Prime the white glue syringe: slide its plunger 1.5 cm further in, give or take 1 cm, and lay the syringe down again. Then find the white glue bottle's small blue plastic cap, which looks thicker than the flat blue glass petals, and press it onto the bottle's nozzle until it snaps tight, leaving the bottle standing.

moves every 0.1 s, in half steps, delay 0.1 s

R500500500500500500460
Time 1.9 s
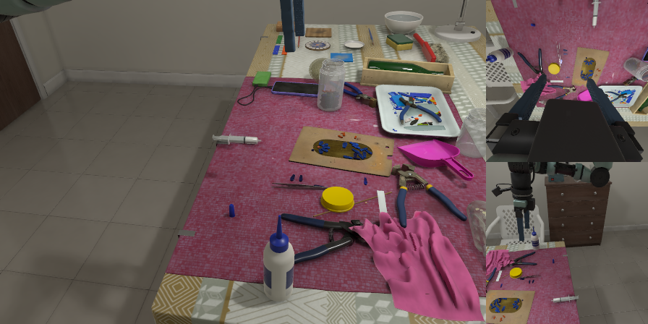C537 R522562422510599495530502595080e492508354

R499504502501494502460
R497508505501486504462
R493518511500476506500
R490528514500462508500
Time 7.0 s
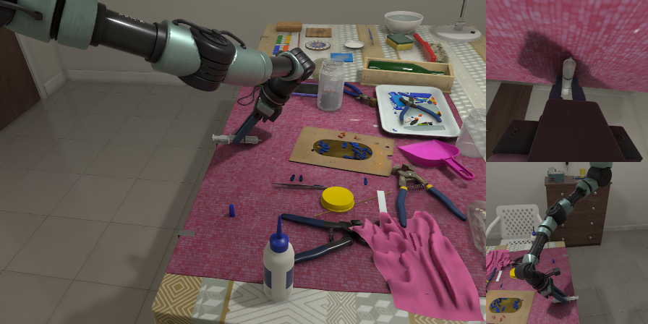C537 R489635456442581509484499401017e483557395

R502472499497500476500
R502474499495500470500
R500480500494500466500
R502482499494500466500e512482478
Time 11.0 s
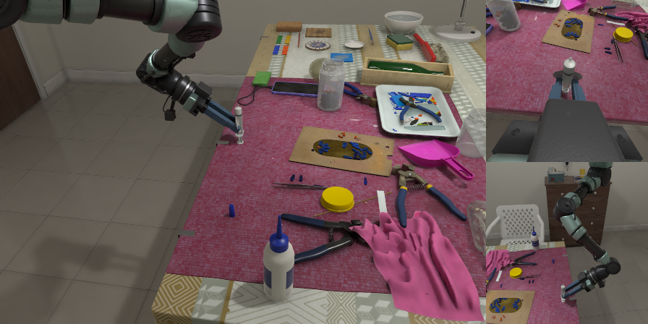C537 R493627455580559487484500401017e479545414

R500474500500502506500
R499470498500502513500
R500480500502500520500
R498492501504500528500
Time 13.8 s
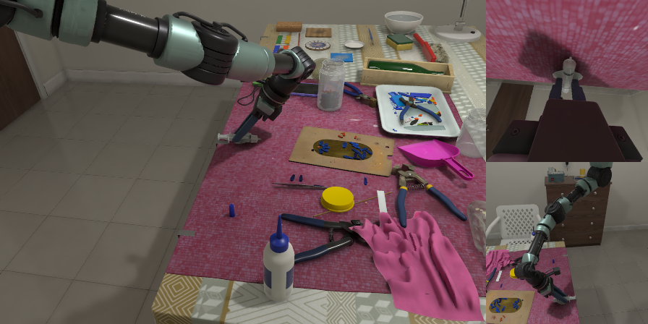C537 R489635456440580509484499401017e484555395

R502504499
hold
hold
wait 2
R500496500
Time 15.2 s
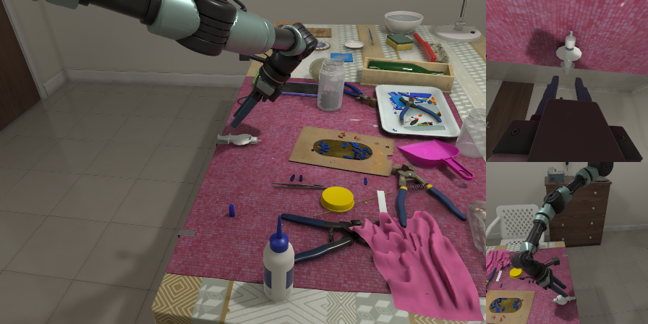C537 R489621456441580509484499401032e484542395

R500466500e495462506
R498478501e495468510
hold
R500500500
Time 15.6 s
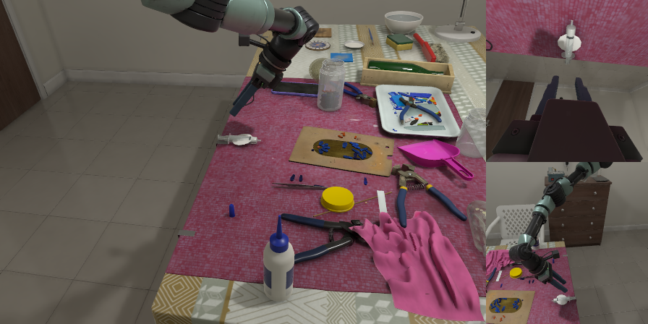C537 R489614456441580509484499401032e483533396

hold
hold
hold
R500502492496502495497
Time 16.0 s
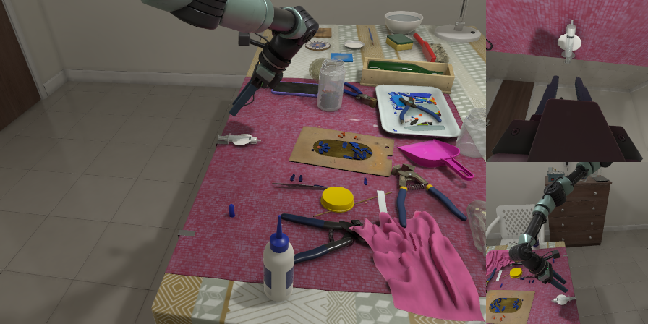C537 R489614456441580509484499401032e483533396

R499504484495504489500
R498506473492506481500
R497508463489508476500
R495510457486510473500
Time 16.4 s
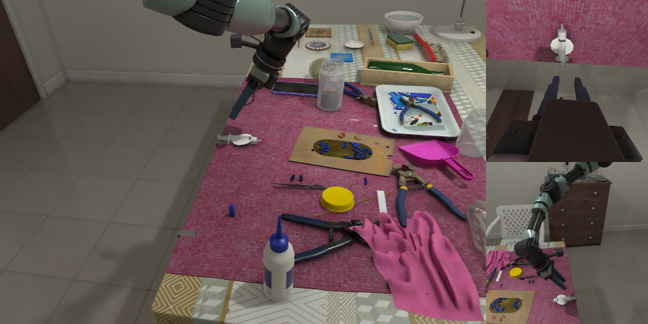C537 R489615451450587507480496402029e486533388

R494512454485512471500
R494510454484512469500
R494508454484512469500
R494508452482512470500
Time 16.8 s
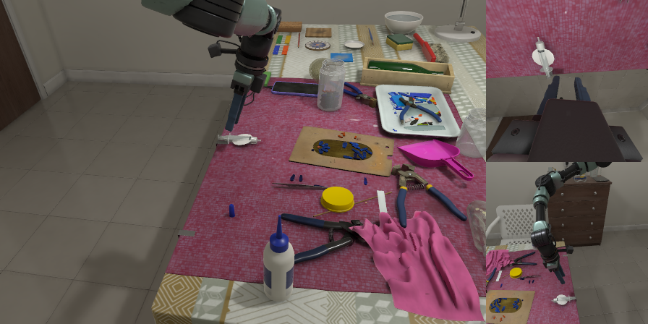C537 R488617441472596500470491405029e489530374

R495510449483512472500e505486475
R494508447485512471500e504488478
R494506447484512469500e504488486
R494506445482512470500
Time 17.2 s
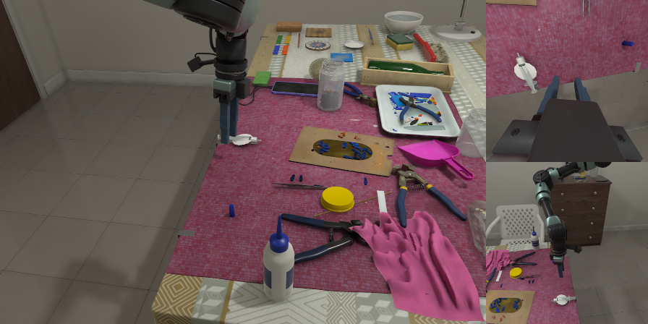C537 R487619430495599489459488410029e491526368

R494506445482512470500
R494506447484512469500
R494506447484512469500
R494506445482512470500
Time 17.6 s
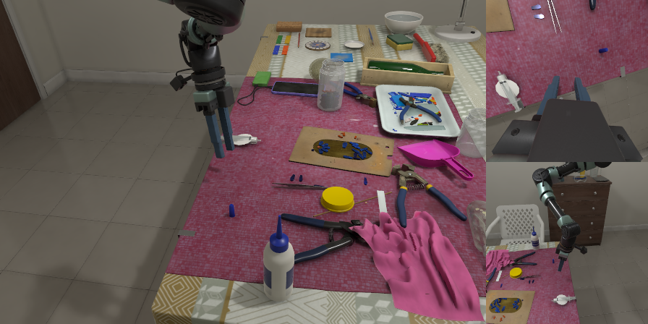C537 R486621418516596477448489416029e491524368

R494506445482512470500e493520517
R494506447484512469500
R493506448484512469500
R493506448482512470500
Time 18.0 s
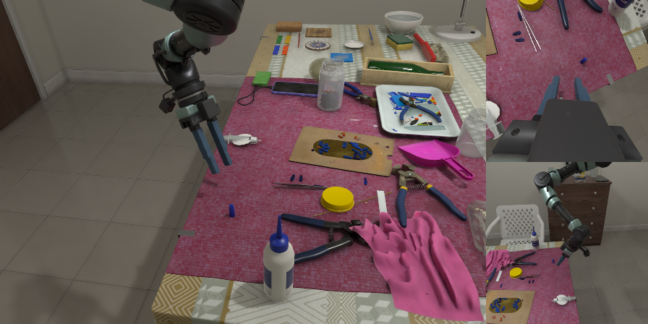C537 R484622406535586463438492422029e490527371

R495508449482512470500
R501514454486510473500
R505518461489508478500e484532509
R507518475493504485500e486526502
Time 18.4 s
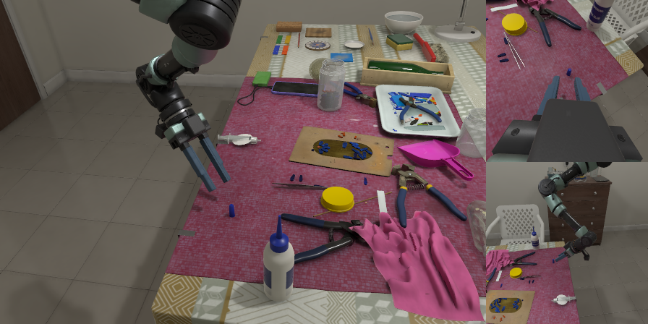C537 R484625395549572451430498428029e487533376

R506516486496502493500
R505510494
R502504499
hold
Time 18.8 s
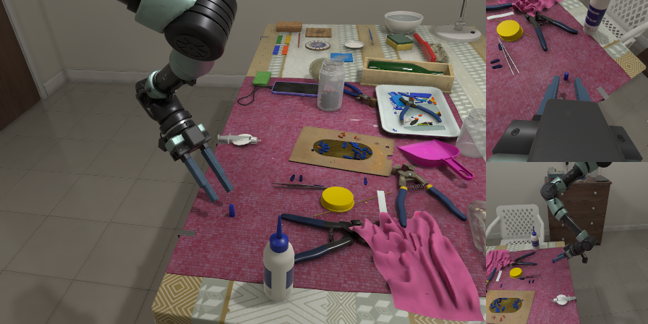C537 R485628392552568448429500429029e485537377

hold
R508510491
R516522485
R521530481
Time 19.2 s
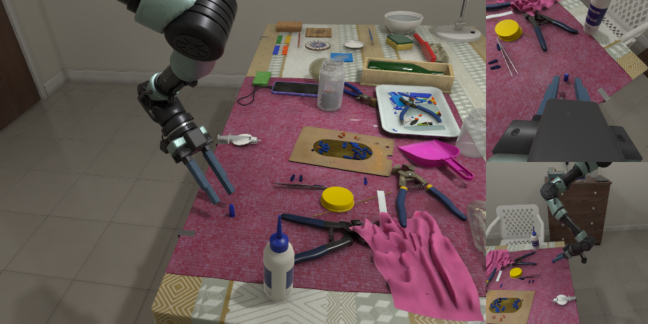C537 R486629391552568448429500429029e485537376

R523532478
R518522482
R510512491
R505506496
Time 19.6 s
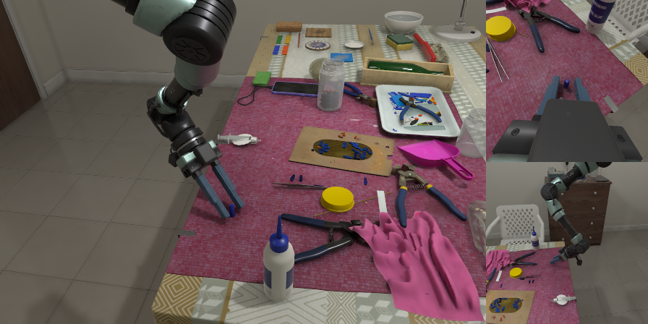C537 R490635387552568448429500429029e485538375

hold
hold
R500498500500502500471
hold
R500500500500500500500
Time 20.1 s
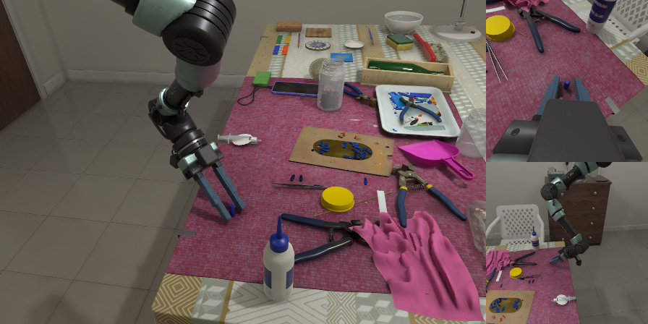C537 R491635387551568448429500430027e485538375

hold
hold
hold
R500488500
R503474495500502500500
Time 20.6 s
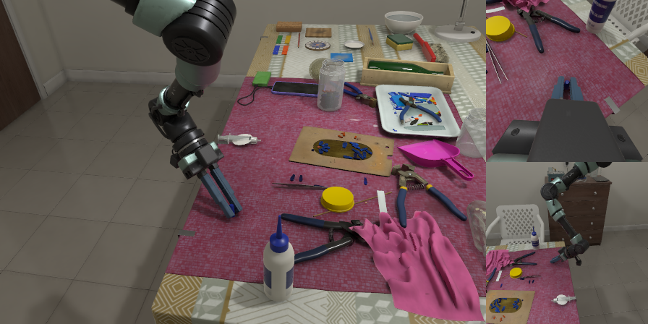C537 R491635387551568448429500430011e485538375

R507456481500508500500e516472470
R513440469500510500500e520460454
R521434454500514500500
R524432442500516500500
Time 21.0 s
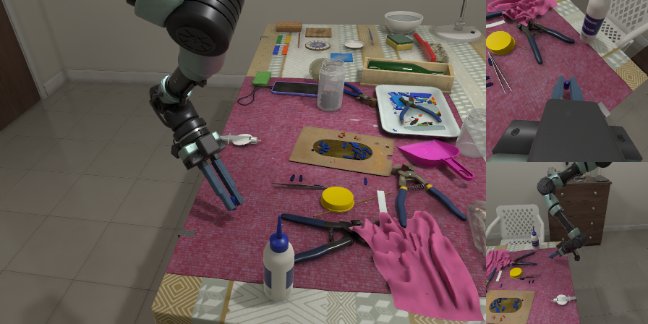C537 R492626383549568446426500433011e488532369

R526432436500516500500
R528432433498518501500e505434434
R528432435498518501500e497438434
R527432437498518499500e493434437
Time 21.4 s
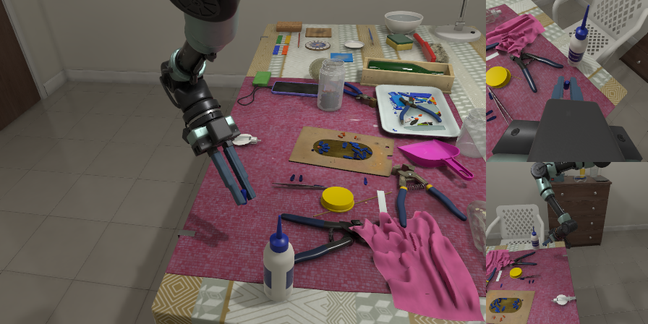C537 R498610369541569440418500443011e491517354

R526432436499518498500e486434441
R527436437500516500500
R526446440498514501500
R523460445498512501500
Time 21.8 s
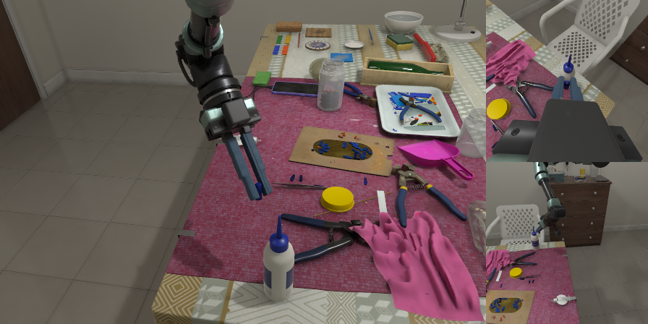C537 R504595355534569435411500454011e488501340

R521478454500510500500
R517494461500506500500
R512500471
R509502483499502498500
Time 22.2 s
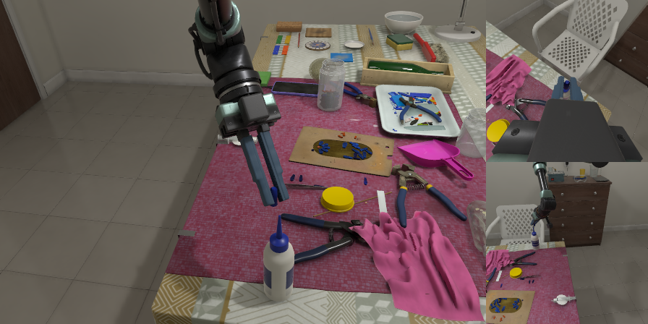C537 R509590344528568433408499461011e484493334

R504502493
hold
hold
R500500500
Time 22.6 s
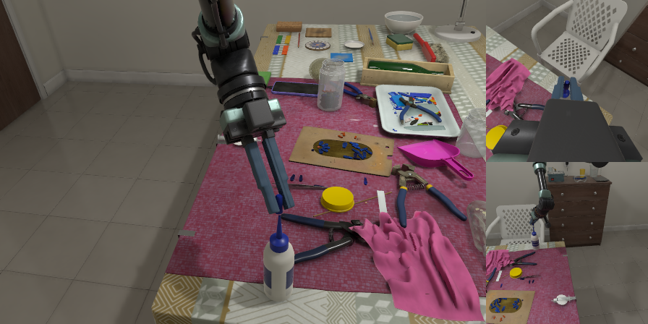C537 R510590342528568432408500462011e484493333

hold
R502504499
R504510499
R502514499
R500518500e499520496
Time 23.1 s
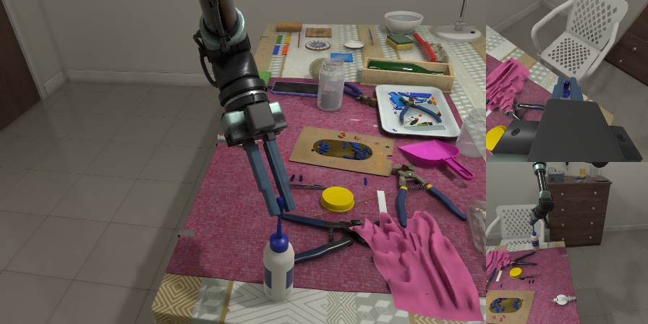C537 R510592342528568432408500462011e484494333

R500520500e502520499
R502520499e503516503
R500520500
R499518502
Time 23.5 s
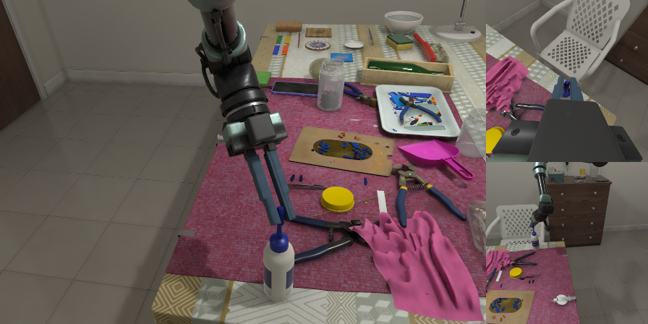C537 R510596342528568432408500462011e484498333

R500514500
R500514500
R500514500
R500516500
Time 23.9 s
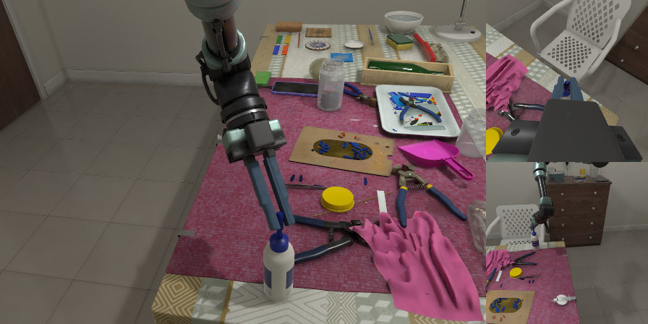C537 R510598342529567432408500462011e485500334

hold
hold
R500508500
R498502501
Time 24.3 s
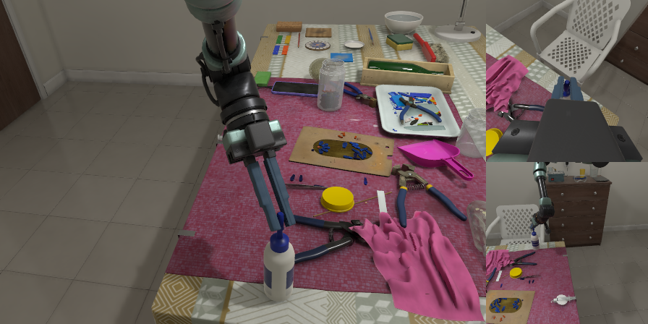C537 R510598342529567431408500462011e485501335

R500496500
R500492500
R500492500
hold
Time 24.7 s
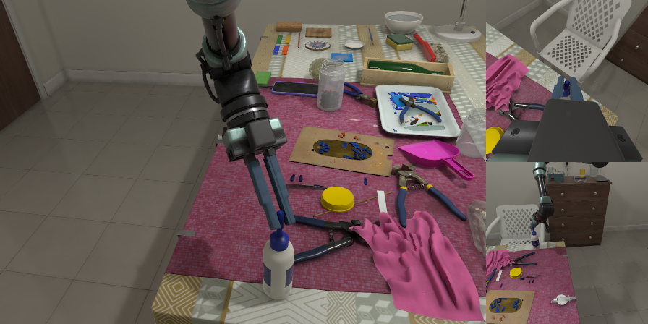C537 R510598342528568432408500461011e485499334

hold
hold
R500502500
R500506500
hold
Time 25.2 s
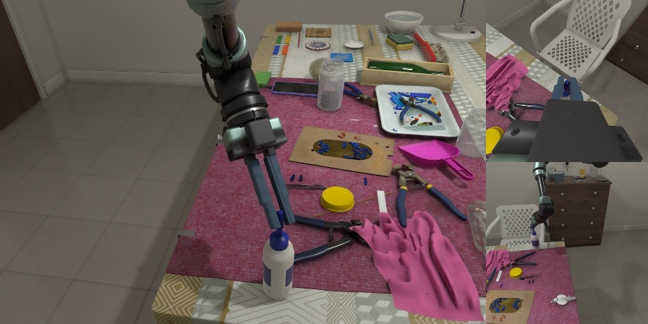C537 R510598342528568432408500462011e485499334

R500502500500500500523
hold
hold
hold
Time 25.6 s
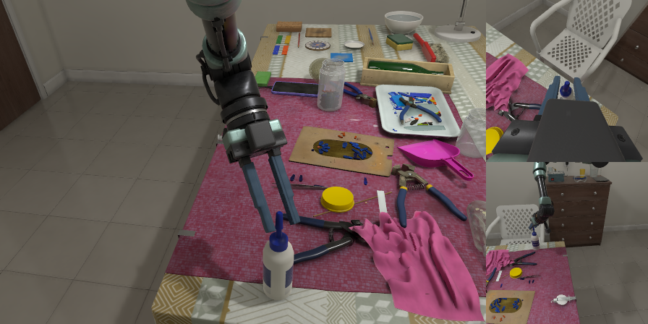C537 R510598342528568432408500462033e485500334

R500498500
R498492507
R494484514
R489470526
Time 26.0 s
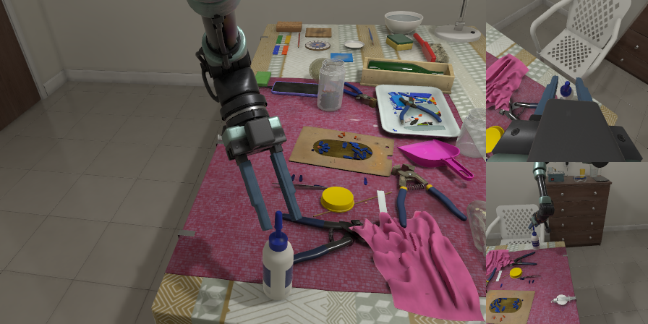C537 R510597343528568432408500462034e485499334

R484458536e505482511
R483448541e505478509
R485446540e505474509
R488458531e504484513
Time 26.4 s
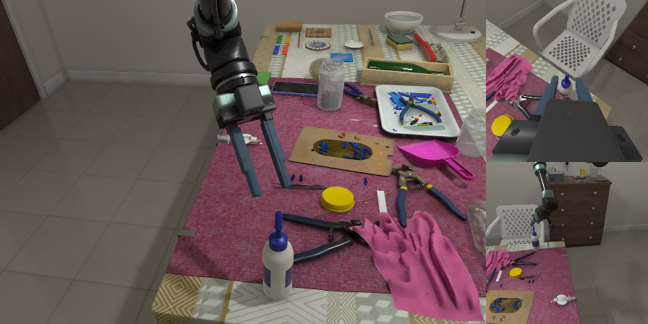C537 R507587351528568433408500461034e486495336

R491472519
R495486510
hold
hold
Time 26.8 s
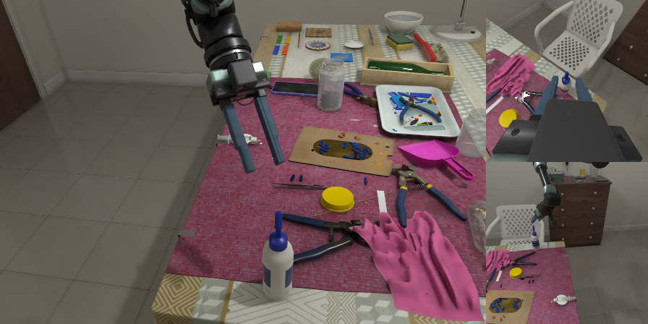C537 R505582355528568432408500461034e486492338

hold
hold
hold
hold
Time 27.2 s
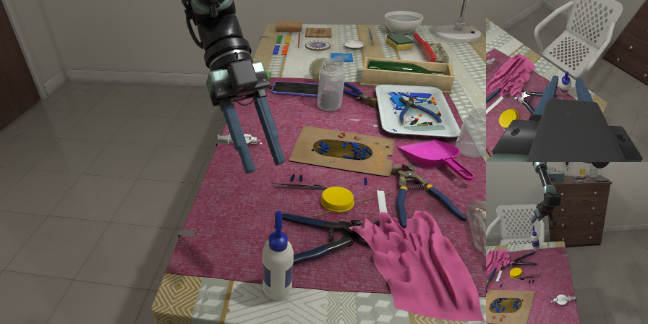C537 R505582355528568432408500461034e487492338

hold
hold
hold
hold
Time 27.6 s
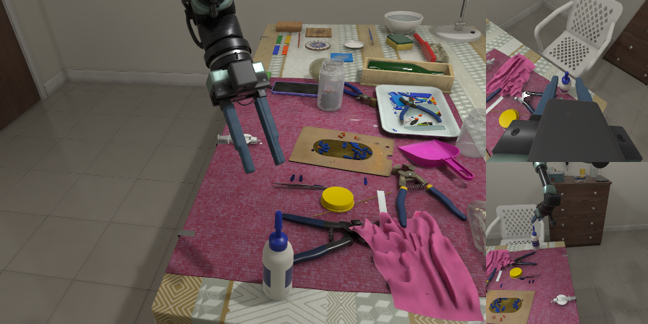C537 R505582354528568432408500462034e487492338

done
